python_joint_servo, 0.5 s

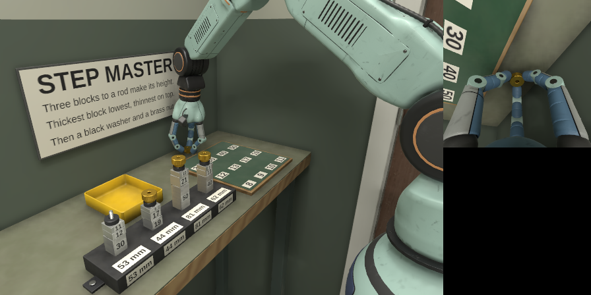R joints 14 41 79 5 46 -17, 584 -146 9, 11 0 -99, 99 0 11, 22, tips 0 -20 146, 16 9 146, -16 9 147. Torso joints 271. Base. Camera 12 482 354, 54 -75 -38, -82 -58 -1
arm.servo_j([0.249, 0.717, 1.386, 0.082, 0.800, -0.297])
arm.gripper.move(0.022)
arm.move_thumb(0.000, -0.020, 0.146)
arm.move_index(0.016, 0.009, 0.146)
arm.move_middle(-0.016, 0.009, 0.147)
torso.move(0.271)
base.move(0.000, 0.000, 0.000)

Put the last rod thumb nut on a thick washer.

arm.servo_j([0.213, 0.615, 1.441, 0.064, 0.858, -0.466])
arm.gripper.move(0.005)
arm.move_thumb(0.000, -0.011, 0.143)
arm.move_index(0.007, 0.004, 0.141)
arm.move_middle(-0.004, 0.002, 0.141)
